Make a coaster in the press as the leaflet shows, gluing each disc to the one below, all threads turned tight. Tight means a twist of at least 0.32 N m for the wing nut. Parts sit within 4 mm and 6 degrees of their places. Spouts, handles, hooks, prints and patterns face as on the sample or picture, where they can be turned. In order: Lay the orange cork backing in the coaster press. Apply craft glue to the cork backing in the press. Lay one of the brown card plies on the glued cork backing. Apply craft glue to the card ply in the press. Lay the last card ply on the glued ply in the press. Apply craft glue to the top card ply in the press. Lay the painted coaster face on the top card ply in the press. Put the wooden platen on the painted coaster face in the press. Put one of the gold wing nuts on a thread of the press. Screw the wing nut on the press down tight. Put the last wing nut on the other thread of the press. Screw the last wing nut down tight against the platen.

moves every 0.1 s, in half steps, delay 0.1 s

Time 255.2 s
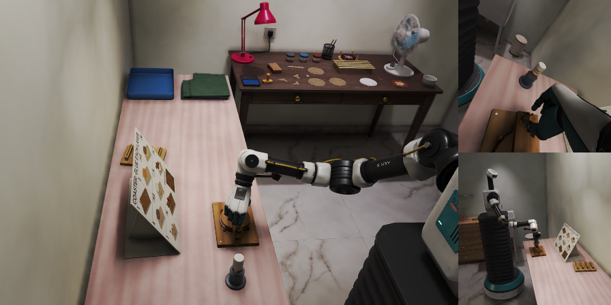C538 R529749471500600500474500404012t515528625i515565626m507544574r490540566l479539560e607694472

R502504498500490502500t500504499i500495499m499500500r500501500l500500499
R502504498500490502500t501510497i502490497m500500498r500501498l500501498
R502504498500490500500t500493502i499507502m500500502r500500501l500500501
R502504498500490500500t500495502m500500501
R502510498
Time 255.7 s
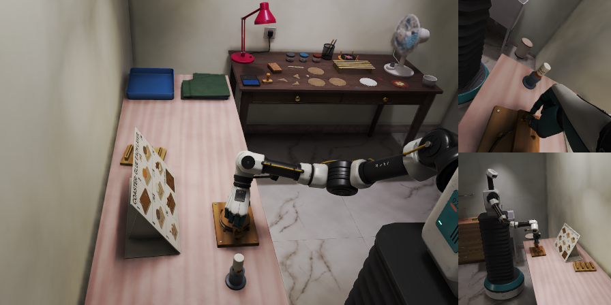C538 R529751471500600500482500402000t516538622i517555623m507544573r490541564l479540558e604693470

R502518498500496500500
R502522496
R502518496502502500500
R502510498502516500500
R502504500500530500500
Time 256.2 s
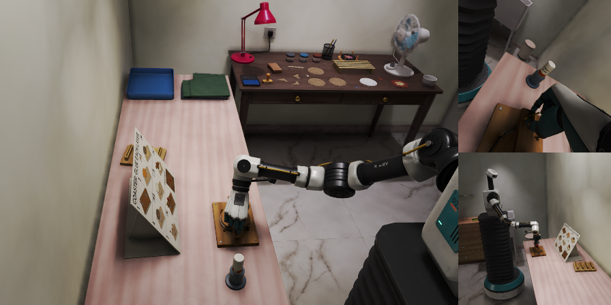C538 R529755471500600500485500401007t515531624i516562625m506544574r490540566l479539559e602693468

R502498500500532500500
R502496498500532500500
R502496498500550500500
R502496498500574500500
R504496500500590500500
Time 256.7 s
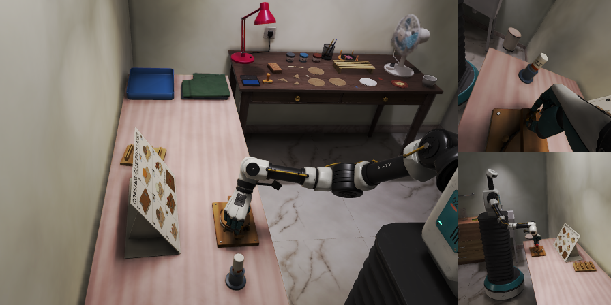C538 R529756471500600500458500409008t515531625i516563625m506544574r490540566l479539559e611696471

R502496498498588502500
R502496498498560502500
R500496498
Ri500498500
hold
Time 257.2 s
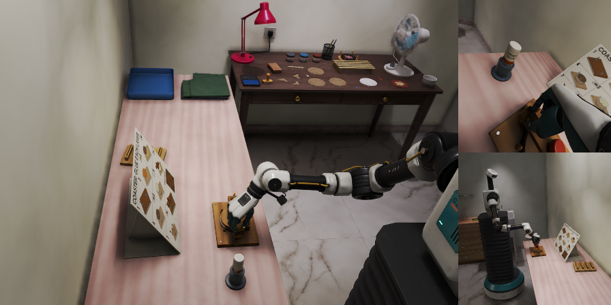C538 R529756471500600500416500446008t515531625i515564625m506544574r490540566l479539559e626700473

Ri499498500
R502496498500506500500
R502498498500532498500
R502498500500562498500
R500496498500580500500
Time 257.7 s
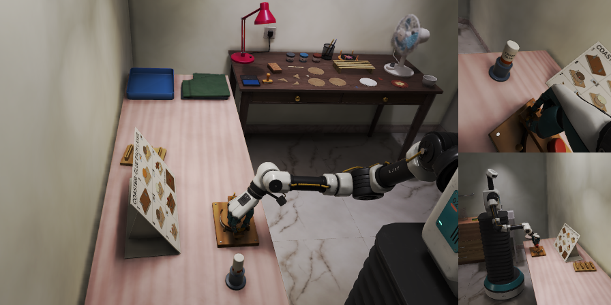C538 R529756471500600500412500452008t515531625i515563626m506544574r490540566l479539559e627701473

R502496498500584500500
R502498498500582500500
R500498500502580500500i500498499
R500498500502576498500
R500498500502574498500
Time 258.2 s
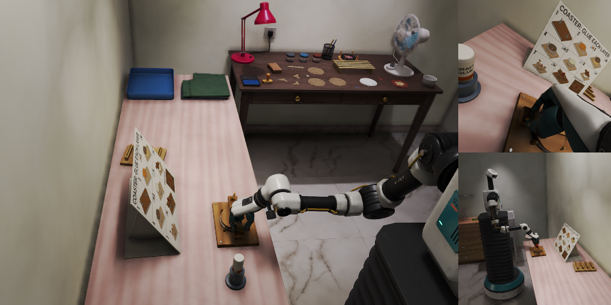C538 R529756471500600499402500517007t515531625i515563626m506544574r490540566l479539559e633709460

R500496500500570498500
R502496498500568500500
R502496500500568500500
R502498498502568498500
R500496498502566498500
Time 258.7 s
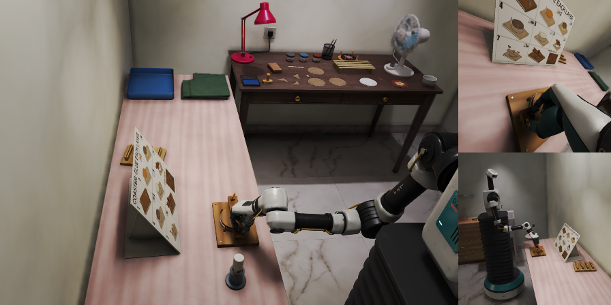C538 R529756472500600499428500570007t515531625i515563625m506544574r490540566l479539559e627712445

R502496498502562498500
R502496500500562500500
R502498498500562500500
R504498498500560498500
R504498498500558498500t505502499i499499500
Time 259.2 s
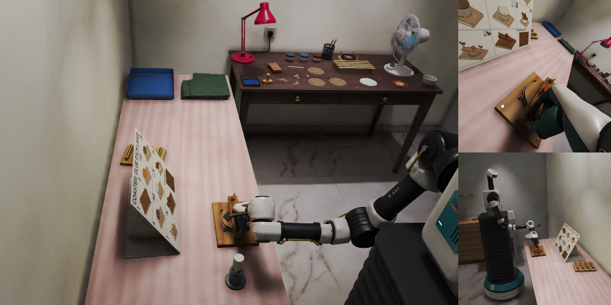C538 R529756472499600500474500597009t512529625i516562625m506544574r490540566l479539559e616711436

R504498498500556498500
R504498498500554500500t507503499i498499500
R504496496500550500500t508504500i498500500
R506496497498544500500t510504500
R506498497498538498500t512505500
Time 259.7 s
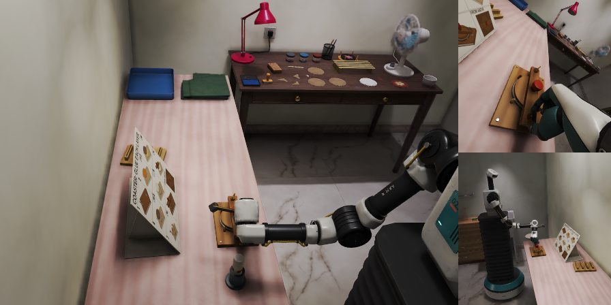C538 R528756472499600501519499598009t509529624i516562625m506544574r490540566l479539559e604707433

R506498497498530498500t513505500
Rt514506500i497501500
R504498494498508500500t515506500
Rt516507499
R506498497t518507499
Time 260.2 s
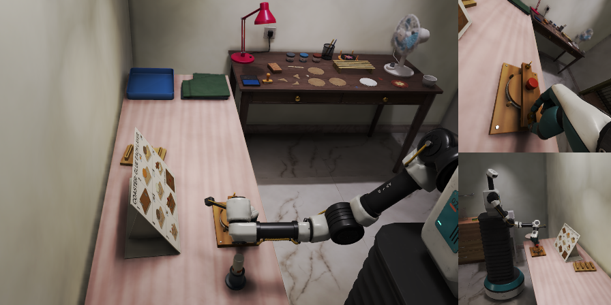C538 R529756472500600500537500593009t509529624i516562626m506544574r490540566l479539559e599704433

hold
Rt519507498i497500499
R504498496500508498500t520508498
R504498496500524500500i496500499
R504498496498540500500t520508497
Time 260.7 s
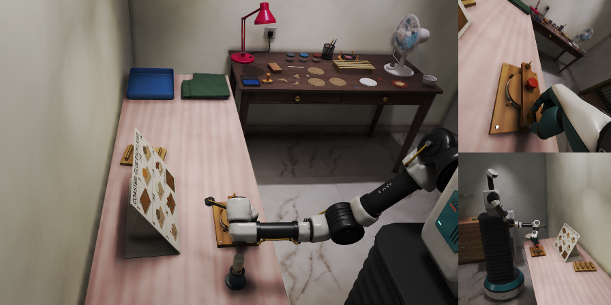C538 R529756472500600501538500592009t511529624i516563625m506544574r490540566l479539559e599704433

R504498496498546500500t521509497
R504498496498542498500t522509497
R504496496498528498500t523509497
R504496496498514500500t511506499i499498499
Rt507509498i500494498m500500498r500500498l500500498
